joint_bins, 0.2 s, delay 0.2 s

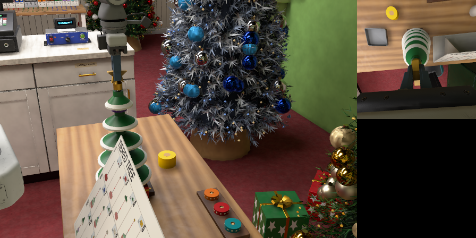R joints -2 8 119 0 53 -163, 470 14 1115, -1 0 -100, -26 -97 0, 12. Torso joints 572. Camera 83 -911 1429, 49 77 -41, 84 -54 0

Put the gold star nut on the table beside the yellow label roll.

128 126 128 128 129 128 0 128
